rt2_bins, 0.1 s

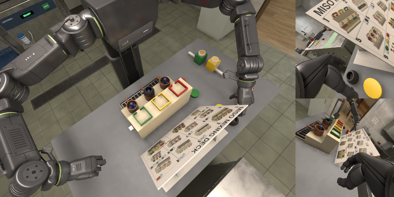R 448 -449 201, 0 0 -100, 34 94 0, 22, tips 13 22 104, 20 57 105, 6 56 105, -9 34 55, -18 33 50. L 620 176 110, -1 -1 -100, -81 58 0, 77, tips 13 6 105, 20 -84 106, 6 -84 106, -8 -34 55, -18 -33 50. Base. Camera 626 -273 750, -43 22 -88, 62 78 -10

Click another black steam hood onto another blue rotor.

0 128 128 128 128 128 128 186 128 128 128 128 128 128 128 128 128 128 128 128 128 128 128 135 127 122 128 128 131 11 128 128 128 128 128 128 128 128 128 128 128 128 128 128 128 128 128 128
